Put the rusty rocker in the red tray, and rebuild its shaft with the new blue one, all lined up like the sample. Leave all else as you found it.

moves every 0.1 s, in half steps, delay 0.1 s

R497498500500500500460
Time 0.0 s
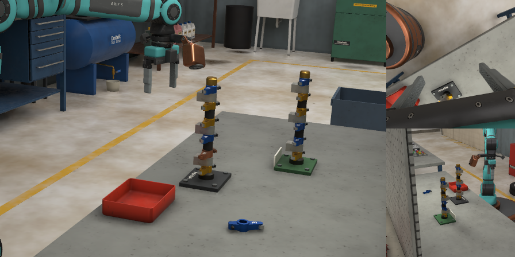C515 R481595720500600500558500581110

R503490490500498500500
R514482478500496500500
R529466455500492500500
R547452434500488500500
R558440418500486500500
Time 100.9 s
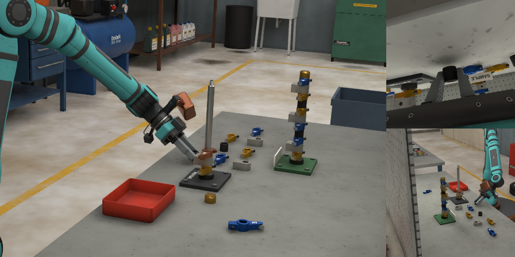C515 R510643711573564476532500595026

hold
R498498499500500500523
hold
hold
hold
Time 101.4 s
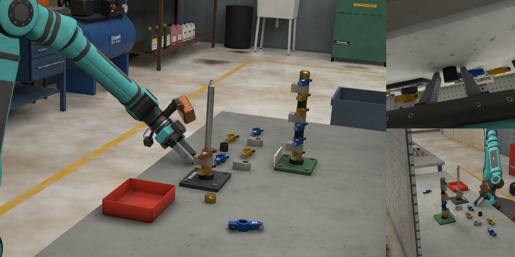C515 R510645711573564476532500595049

hold
R494484501
R488468504
R482438502
R479412495500500500540
R483394479500500500540
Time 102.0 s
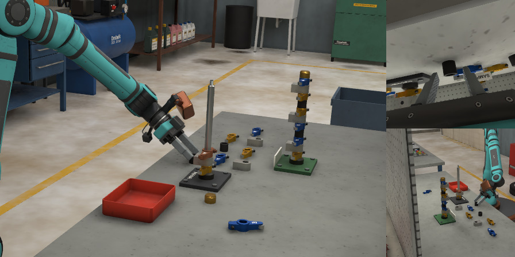C515 R508640712573564476532500595049

R490390462500500500540
R498412433500500500522
R500438408
R502468387
R501486382
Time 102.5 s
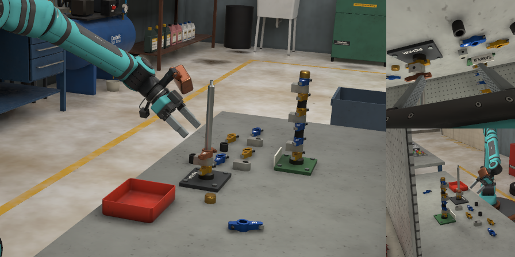C515 R507619700573564476532500595105

R506500382
R511508389
R526520413
R543534442
R546540469
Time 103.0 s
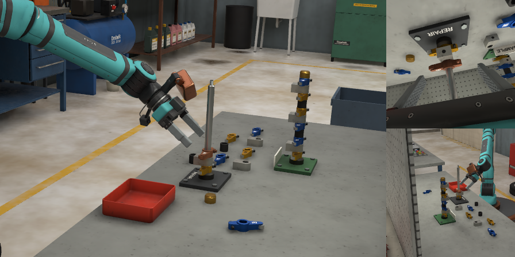C515 R510620674573564476531500595105

R539532483
R521518490
hold
hold
hold
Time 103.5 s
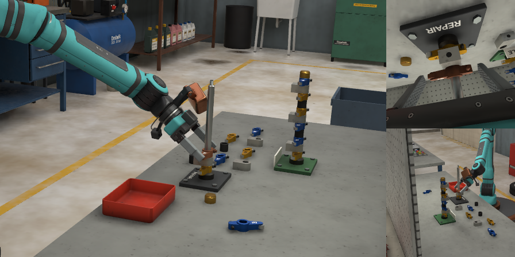C515 R518627670573564476532500595105

R497498501500500500460
R498498499500500500460
R498498499500500500460
hold
R497496501
R497496501500500500460
R497496501500500500490
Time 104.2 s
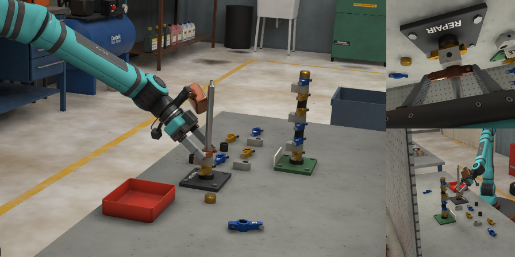C515 R517627670573564476532500595082

R498496499500500500490
R498492499500500500490
R497476501
R497452501
R496422499
R497398501
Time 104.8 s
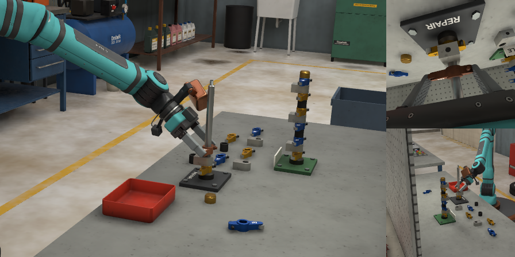C515 R518623670572565476532500595082

R497382501
R497378501
R496376499
R498376499
R498376499
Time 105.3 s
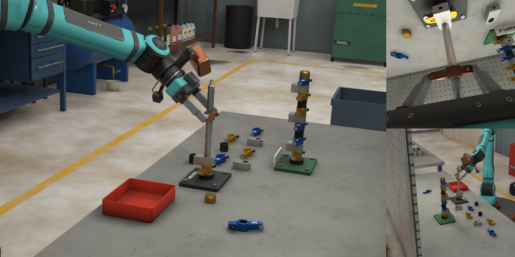C515 R517597670572565476532500595082

R496376499
R494378498
R485396490501502498500
R461452469502506501500
R438512448501510503500
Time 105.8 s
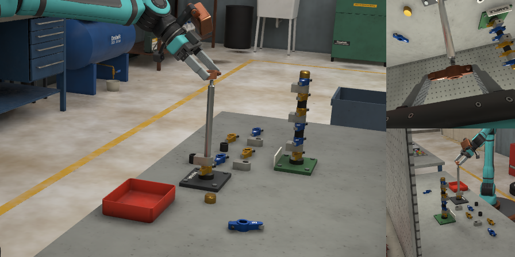C515 R517570669572565476532500595082

R426554439502514504500
R423570439501514506500
R422576439501514505500
R423576438502512505500
R424576439503512506500
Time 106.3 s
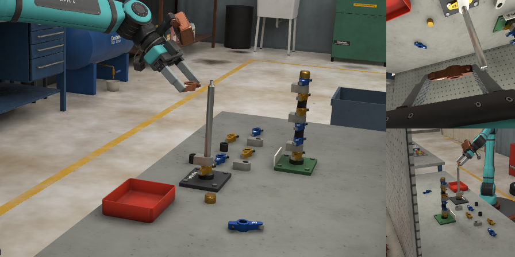C515 R501580656568567470541500591082

R423576439504512506500
R425576440504514506500
R424574440502514505500
R423574440502514505500
R424574441502512505500
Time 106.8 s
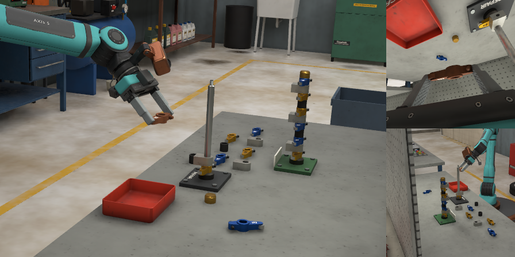C515 R484599641562571465550499587082

R425572442502512505500
R433566448503512505500
R445552460503510505500
R464536473
R481516487
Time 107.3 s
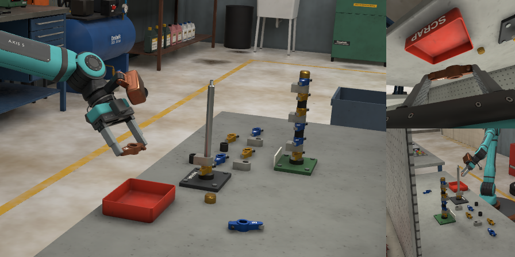C515 R468615628556574461558499582082

hold
hold
R500498502
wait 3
R501498502
hold
hold
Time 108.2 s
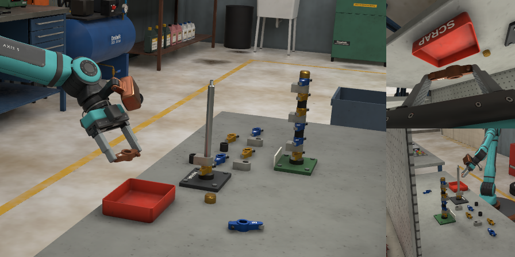C515 R465617627555574461558500581082

hold
R500500502500494500500
R501502502500486500500
R504504501500474500500
R508506502500466500500
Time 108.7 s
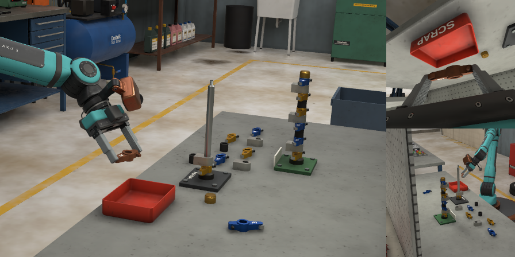C515 R466618627557574464554500584082

R508508502500460500500
R507508503500456500500
R507508503500456500500
R505508503501456498500
R506508502500456500500
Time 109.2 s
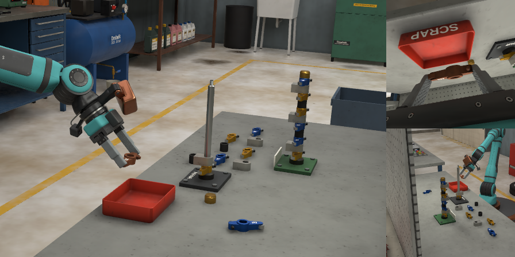C515 R468620627565575484523500597082

R506508502500456500500
R506508503500456500500
R506508503499458499500
R504506502499460498500
R504508502500460500500
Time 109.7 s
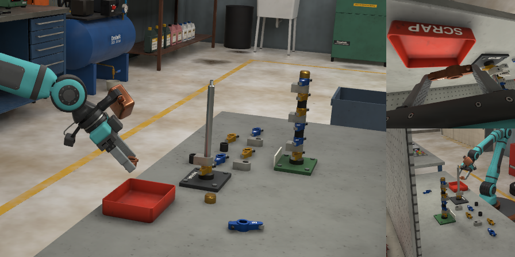C515 R470622627566574508488500599082

R504508502500458500500
R504508503500456500500
R503508503500456500500
R503510503500456500500
R503512503500456500500
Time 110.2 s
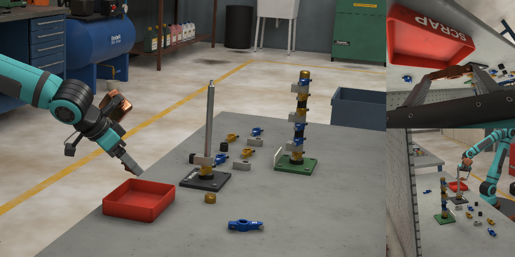C515 R470625628560574530456500590082

R503512503500454500500
R502514502500454500500
R502514502500454500500
R500516500500456500500
R500518500500456500500
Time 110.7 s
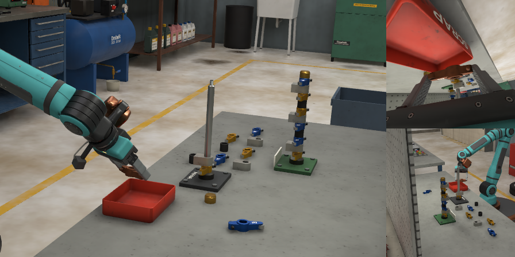C515 R471628628546574549426500568082

R498522500500456500500
R500526502500456502500
R499536502499460502500
R501550503500466500500
R500554504500476500500
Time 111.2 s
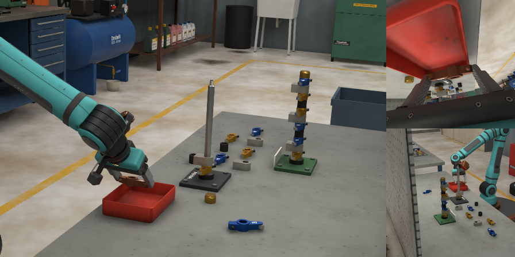C515 R471635628526574562408500539082

R500550504
R500540504497496498500
hold
R499506502498500499490
R499500502498502499490
